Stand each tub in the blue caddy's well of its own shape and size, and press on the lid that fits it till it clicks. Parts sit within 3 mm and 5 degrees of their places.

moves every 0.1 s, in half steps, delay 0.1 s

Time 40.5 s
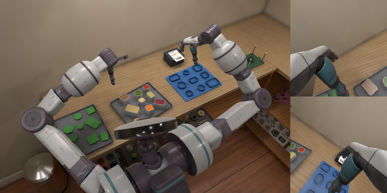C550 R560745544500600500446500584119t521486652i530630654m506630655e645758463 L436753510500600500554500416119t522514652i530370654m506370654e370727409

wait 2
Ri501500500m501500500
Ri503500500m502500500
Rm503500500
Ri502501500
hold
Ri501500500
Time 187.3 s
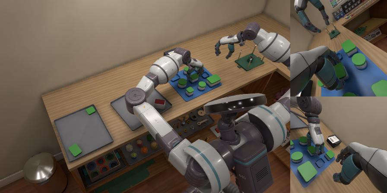C550 R623764570500600500423500564044t521526653i534590655m509590654e732752495 L578799554500600500413500451067t521486653i534399654m509398654e479753459

R487500491t500493500i500507500m500507500 L501474502t500504500i500496500m500496500e503478501
R480502487500498500500t500490500i500510500m500510500 L491452494501496502500t500507500i500493500m500493500e493468493
R475502483500496500500t500489500i500510499m500510500 L478432483500488500500e477458479
R469502477500496500500t500490500i500509500m500509500 L456426469500482500500e459450462
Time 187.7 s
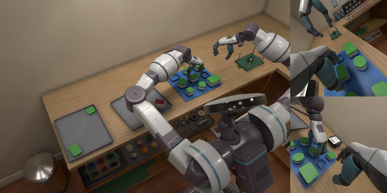C550 R620765568500600500422500563064t521516653i534601655m509601654e731751497 L576790553500600500415500448079t521491653i534393654m509392654e477746457

R458502472500494500500 L433446450500478500500e435456439
R451502467500492500500 L416468439500476500500e420472423
R444504464500492500500e482490521 L409486435499476498500e420482418
R444502464500494500500 L407494436497478499500e426484414
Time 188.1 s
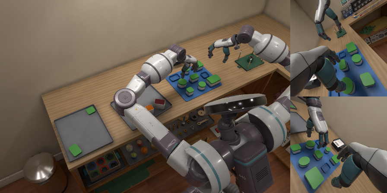C550 R610766561500600500419500559076t521510653i534606655m509606654e728750500 L560782540500600501425500434080t521492653i534392654m509391654e462739442

R446502463500494500500 L410496434498478501500e431484411
R448508462499492498500 L410502434498476501500e435496409
R447504465498492501500 L411500435500476500500e440496406
R444504464498492501500 L410500436499476498500e445494402
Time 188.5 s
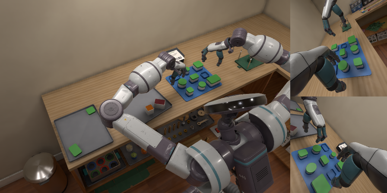C550 R598766553501600500416500555076t521510653i534606655m509606654e723747505 L541781526500600501438500422080t521492653i534392654m509391654e448737422

R446506463500494500500 L409500435497476499500e451492401
R446506463500494500500 L410500434498478501500e456500400
R447504465500492500500 L411500435498478501500e460504400
R446504463500492500500 L411500435498476501500e467502400
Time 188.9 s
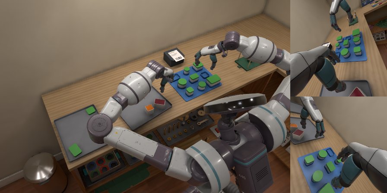C550 R587767545501600500414501551076t521510653i534606655m509606654e717745510 L521782512500600500452500412080t521492653i534392654m509391654e438737399

R446504463500492500500 L409500435498476501500e472500397
R446508463498492501500 L410500434498476501500e475506393
R446504463498492501500 L410498434498476501500e481508396
R446506463500494500500 L410500434498476501500e486512395
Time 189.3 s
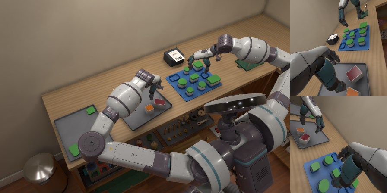C550 R575768537501600500411501546076t521510653i534606655m509606654e709742516 L502781498500600500469500405080t521492653i534392654m509391654e432738376

R447506465501494502500 L409500435498476501500e492514401
R447506465501492502500 L409500435498478501500e496514401
R446506463500492500500 L411500435500476500500e500516400
R446510463498492501500 L411502435500476500500e504520402
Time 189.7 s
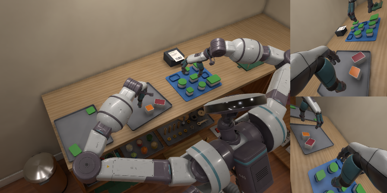C550 R563770530501600501409500541076t521510653i534606655m509606654e700739522 L483781484500600500486500401080t521492653i534392654m509391654e431742354

R446508463498494501500 L409500435498476501500e510516411
R447508465500494500500 L409500435498476501500e511520410
R447510465500492500500 L410500434498476501500e515520412
R446510463500492500500 L410500434498476501500e518518420
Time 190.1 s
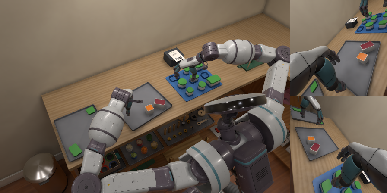C550 R552772522501600500407500536076t521510653i534606655m509606654e689736527 L463781470500600500504500400080t521492653i534392654m509391654e434746334

R446510463500492500500 L411500435498476501500e520518423
R447510465500492500500 L410500436500476500500
R447512465498494501500e447486517 L410500434498476501500
R447512465499494503500 L410500434498478501500
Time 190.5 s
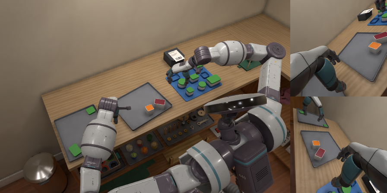C550 R540774514501600500405501531076t521510653i534606655m509606654e677734532 L444782456500600500522500403080t521492653i534392654m509391654e439750318

R447512465501492502500 L410500434498478501500
R449516464500492500500 L410502434498476501500
R447516465500494500500 L410500434500474500500
R448518467500494500500e439496513 L410500434500476500500
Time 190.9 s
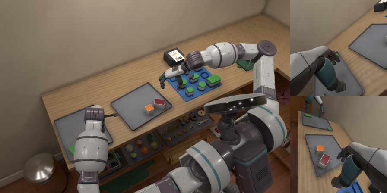C550 R529777506501600500403501526076t521510653i534606655m509606654e664733535 L424781442501600500539500408080t521492653i534392654m509391654e444754306

R450522466501492502500e444494509 L410502434498476501500
R452524466501492502500 L411506435499476503500
R458526472500494500500 L411512435499476503500
R464528478498496501500 L416526439498476501500
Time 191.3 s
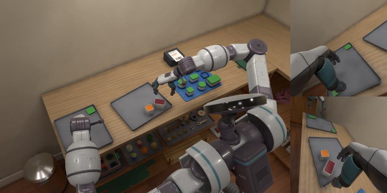C550 R519782499501600501402501521076t521510653i534606655m509606654e651733537 L405783427501600500555500416080t521492653i534392654m509391654e449756298

R474532481 L425548446498476501500
R484530489500498500500 L445562459499482503500
R492526495 L468566475501488502500
R499520498 L486556490
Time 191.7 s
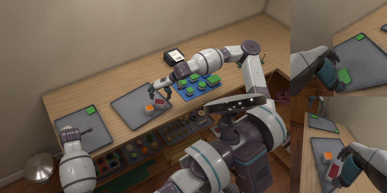C550 R514788497501600500402501519076t521510653i534606655m509606654e646736538 L393795419501600500566499425080t521492653i534392654m509391654e452757293

R502516499 L495540496
R501510502 L502524499
Le498512501
R500500500 Le498512504
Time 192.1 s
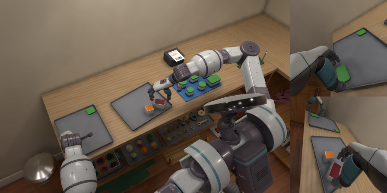C550 R514791497501600500402501519076t521510653i534606655m509606654e646737538 L392800418501600500566500425080t521492653i534392654m509391654e453758292

hold
hold
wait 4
L500498500
hold
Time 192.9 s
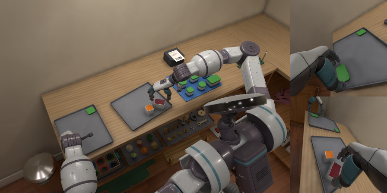C550 R514791497501600500402501519076t521510653i534606655m509606654e646737538 L392800418500600500566500425080t521492653i534392654m509391654e453758292

hold
hold
R498510501e501496502 L494502506501498502500
R498522501 L489504509502496503500
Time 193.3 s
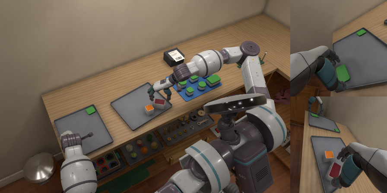C550 R514791497501600500402501519076t521510653i534606655m509606654e646737538 L392800418500600500567500425080t521492653i534392654m509391654e453758292

R498536501 L487506509506494506500
R500544500502500499500 L488510508507492507500
R500538500 L493510504506494506500
R500526500 L498512501504496502500
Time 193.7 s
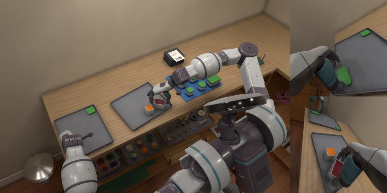C550 R514799497501600501402501520076t521510653i534606655m509606654e645741539 L389802420496600504570506429080t521492653i534392654m509391654e453758292

R500512500 L500514500
R502504499 L500514500501500502500
hold
L498502501
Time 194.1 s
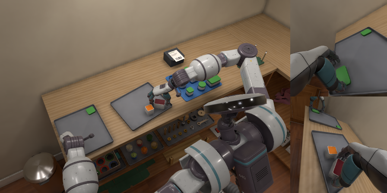C550 R514801497501600501402501520076t521510653i534606655m509606654e645742539 L389804420495600505570507429081t521492653i534392654m509391654e453759292

L494502506
L490502511
L487502513
L489502512
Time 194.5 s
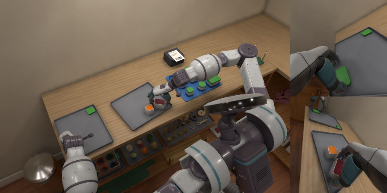C550 R514801497501600501402501520076t521510653i534606655m509606654e645742539 L388804422495600505570507429082t521494653i534392654m509391654e452758294

L491502508
L494502506
L498496504499502498500t501497501
L500492500
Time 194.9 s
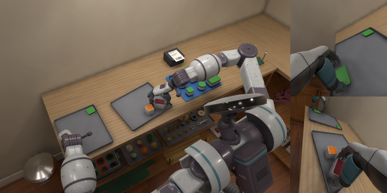C550 R514801497501600501402501520076t521510653i534606655m509606654e645742539 L386804423496600504570506429081t521493653i534392654m509391654e451758295

L503488498496504498500
R500500500 L505488497495506496500t500500499
L507490496495506496500t500501499
L508492495497506495500
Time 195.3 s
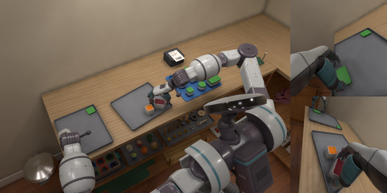C550 R514801497501600501402501520076t521510653i534606655m509606654e645742539 L388802423498600502567502426080t522492653i534392654m509391654e450757296

L508496495498504497500
L507498496498502497500
L505500497497502499500
hold
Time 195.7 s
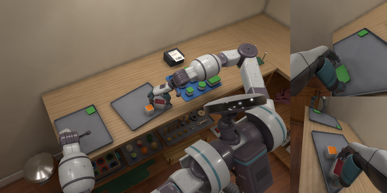C550 R514801497501600501402501520076t521510653i534606655m509606654e645742539 L389801422500600500565500424081t522493653i534392654m509391654e450757296

L500500500500500500500
hold
Rt500504500i500499499m500498500
Rt500508500i500496499m500495500
Rt500510500i500493500m500492500
Rt500511500i500491500m500490500
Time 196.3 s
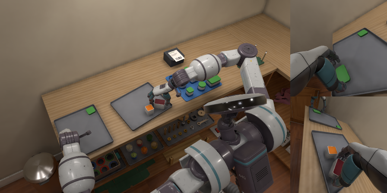C550 R514801497501600501402501520068t521515653i534603654m509603654e645742539 L389801422500600500565500424081t522493653i534392654m509391654e450757296

Rt500498500i500494500m500500499
Rt501511499i499495500m500495499
Rt502526496i499490499m499489497
Rt503537492i498485498m499484496
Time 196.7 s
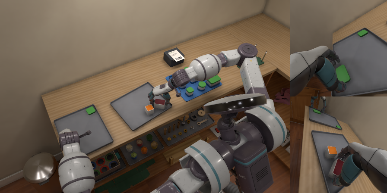C550 R514801497501600501402501520063t521516653i534600655m509600654e645742539 L389801422500600500565500424081t522493653i534392654m509391654e450757296

Rt503535493i498484498
Rt503536492i498481497m500482496
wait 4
R500496500
R500484500
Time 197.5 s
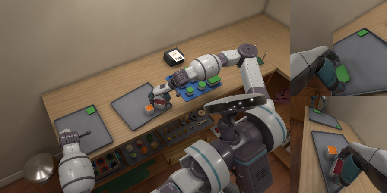C550 R514801497501600501402501520061t521518653i533599654m509599654e645742539 L389801422500600500565500424081t522493653i534392654m509391654e450757296

R498466501e503478498
R499438503500498500500e507462496
R504418510500494500500e516460495 Le500504500
R519428538500484500500e543480494
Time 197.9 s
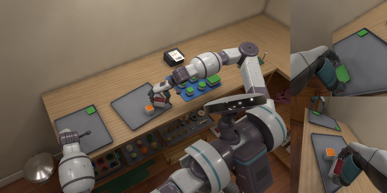C550 R514791497501600501402501518061t521518653i533599654m509599654e647736538 L389801422500600500565500424081t522493653i534392654m509391654e450757296

R533450571500476500500e565502494
R543470594498472501500e572522494
R546486599498470501500e563528495
R545496597498468501500e553530494
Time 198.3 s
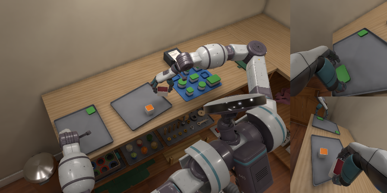C550 R521782512500600501400500500061t521518653i533599654m509599654e661739537 L389801422500600500565500424081t522493653i534392654m509391654e450758296

R544498595500470500500
R545500597499470498500
R547502596499470498500
R545504597500470500500e513520499
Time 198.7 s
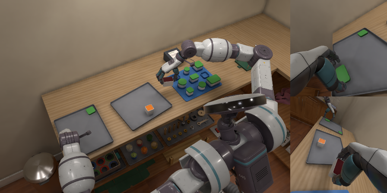C550 R530781530500600501402500480061t521518653i533599654m509599654e667744536 L389801421500600500565500424081t522493653i534392654m509391654e450758296

R544508595502470499500
R542514592501470497500
R539524584501474497500t502536492
R530538562501484497500
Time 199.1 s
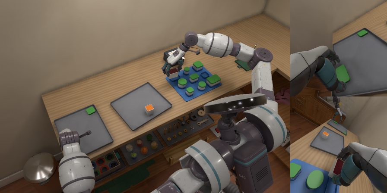C550 R540783553499600500410499456061t521518653i533599654m509599654e668751536 L389801422500600500565500424081t522493653i534392654m509391654e450758296

R517544539501492497500e500516500
R508538516e500508500
R502526503
R499514498
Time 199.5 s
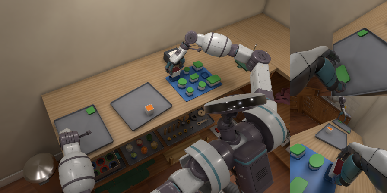C550 R544792560500600500413500451061t521518653i533599654m509599654e668754537 L389801422500600500565500424081t522493653i534392654m509391654e450758296

hold
hold
hold
R503508498502500499500 L501508497
R502518496 L498516494
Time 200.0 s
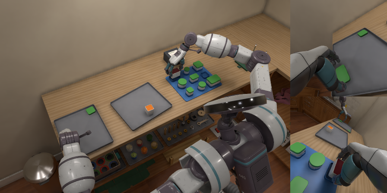C550 R544793560500600500413500451061t521518653i533599654m509599654e668754537 L389801422500600500565500424081t522493653i534392654m509391654e450758296

R502524496 L498522497500498500500
R502524499 L499524498
R500524500 L500522500
R500520500 L500516500
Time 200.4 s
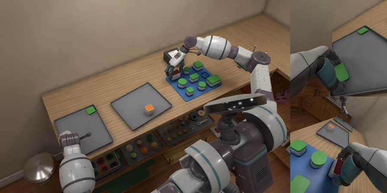C550 R544798560501600501413501451061t521518653i533599654m509599654e669757536 L389806421500600500566500425081t522493653i534392654m509391654e451758295

R500510500
hold
L500504500m500500501
Li499499500
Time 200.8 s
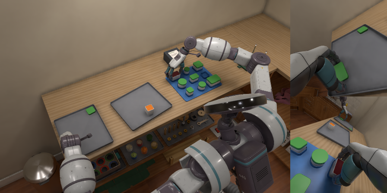C550 R544800560501600501413501451061t521518653i533599654m509600654e669757536 L389807421500600500566500425081t522493653i534392654m509392654e451758295

Rt501528495i499486499m499487498 Lt500497500i499502500m500502501
Rt500509499i500495499m500495499 Lt500493500i500506500m500505500
Rt500499500i500501500m501500500 Lt500490500i500510500m500508500
Rm500501500 Lt500489500i500511500m500512500
Ri500501500 Lt500501500i500499500m500512500
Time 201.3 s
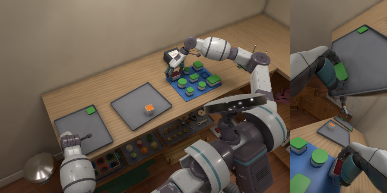C550 R544800560501600501413501451065t521515653i534601654m509601654e669757536 L389807421500600500566501425069t521487653i534398655m509396654e451758295

Rt501500500m500501500 Lt500500501i500501500m500503500
Rt500498500i500503500m500503500 Lt500495500i500502500m500500499
Rt500492500i500507500m500507500 Lt500492500i500503500
R500496500t500492500 L499500498t500494500
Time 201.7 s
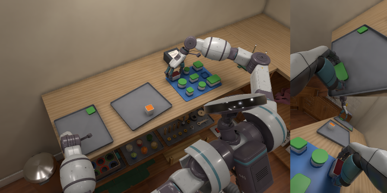C550 R544800560501600501413501451069t521514653i534603654m509603654e669757536 L389807421500600500566500425070t521488653i534398655m509397654e451758295

R498482501t500496500i500503500m500503500 L500484500
R498462501499502498500t501500500i500499500m500499500e496476500 L501462502500502500500m500502500
R500436500500510500500i500498500m500498500e503464498 L509428506500512500500e494502509
R503418501500520500500t500501500e516464495 L519404514500520500500
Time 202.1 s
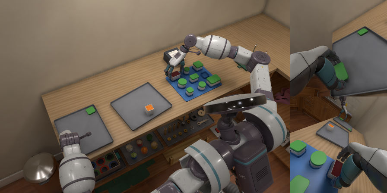C550 R544792560501600501411501454077t521509653i534607654m509607654e669753536 L389799421500600500563500423069t521487653i534397655m509397654e451758296

R510416501500530500500t500501500e525462491 L539402535500526500500
R515416505500536500500 L562416556497528499500
R525420510500538500500 L578444571497530499500
R539428516500538500500 L587470577500530500500
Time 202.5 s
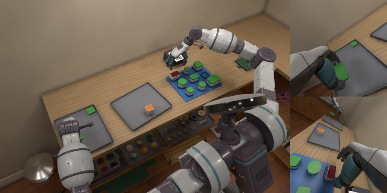C550 R548774561502600500403502477076t521509653i534606654m509606654e675745534 L401782432500600499547500411069t521487653i534397655m509397654e446755303

R552438519501538502500e557474478 L590486582502528499500
R563448521501538502500e567478471 L593496583501528497500
R573466525501538502500e566484470 L593500583499528498500
R577482527500538500500 L593500583500528500500
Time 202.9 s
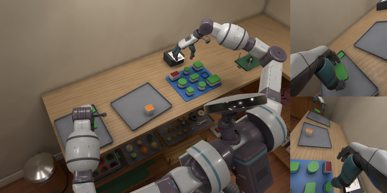C550 R561763565501600501400501506076t521510653i534606654m509606654e688740529 L421780449500600499527499404069t521487653i534397655m509397654e441751314

R579492528500538500500 L593502583502530499500
R581494527500538500500e537504479 L591500584502530499500e477478572
R581500527500538500500e565506464 L593500583501528497500e478476578
R579502528501536502500 L593498583502528499500e480476584
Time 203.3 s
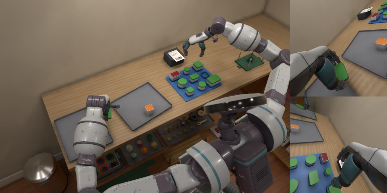C550 R578762571501600500406501534076t521510653i534606654m509606654e701742522 L441780467500600499506499400069t521487653i534397655m509397654e435747329

R573500525501526502500 L592500581500530500500e481480586
R561502521500516500500 L592498581500530500500e484484593
R537508514 L591500584501528497500e488480597
R516516506 L591502584501528497500
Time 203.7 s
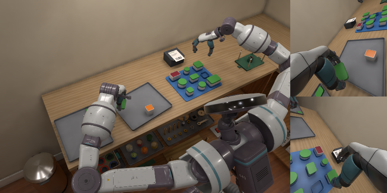C550 R590763576500600500412500547076t521510653i534606654m509606654e710744516 L461780485499600499484499401069t521487653i534397655m509397654e432743350

R504514502 L590500582502528499500
L592502581502528499500e502490608
L594500580502528499500e508486609
L592500581502528499500e512490608
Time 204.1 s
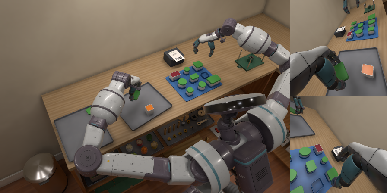C550 R591765576500600500412500547076t521510653i534606654m509606654e710744516 L481780502500600499463499407069t521487653i534397655m509397654e432740373

L593498583502530499500e518492610
L592502581500530500500e524496613
R500500500 L592500581500528500500e532498617
L592500581502528499500e537504614
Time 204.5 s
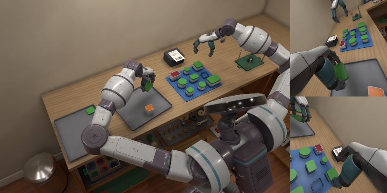C550 R591764576501600500412501547076t521510653i534606654m509606654e711744516 L501780520499600499444498417069t521487653i534397655m509397654e437738398

L593500583502528499500e544504614
L592502581503528501500e551506614
L594500580503528501500e557504608
L592500581502528499500e565510610
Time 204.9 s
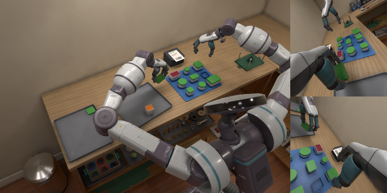C550 R591765576501600500412501547076t521510653i534606654m509606654e711744516 L521780538499600499427499431069t521487653i534397655m509397654e448739423

L592502581502528499500e572510606
L591514580500528500500e579516602
L581516572503524501500e574514586
L567528557502518499500
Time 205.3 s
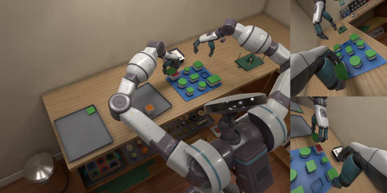C550 R591764576500600500412501547076t521510653i534606654m509606654e711743515 L540782554500600499415499447069t521487653i534397655m509397654e464742445

L539532535
L518530517501502502500
L505524504
L500516500
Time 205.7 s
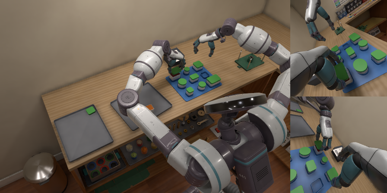C550 R591764576500600500412500547076t521510653i534606654m509606654e711744515 L546788560499600499413499451069t521487653i534397655m509397654e470746451

L499510498502500499500
hold
hold
hold
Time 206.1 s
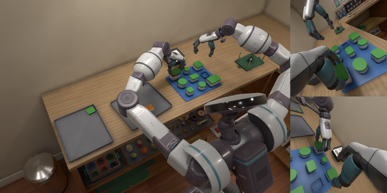C550 R591764576500600500412500547076t521510653i534606654m509606654e711744515 L546789559499600500413500451069t521487653i534397655m509397654e470747451

L499514503500498500500
L500528507
L500534504500498500500e498514501
L499526503e496508498
L500522500e496510498
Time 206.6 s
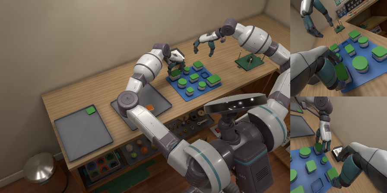C550 R591765576500600500412500547076t521510653i534606654m509606654e711745516 L546795560500600500413499450069t521487653i534397655m509397654e469750451

L500516500e499508498
L499512498e499504498
L500506500t502495500i499503500
L500508500500500500500
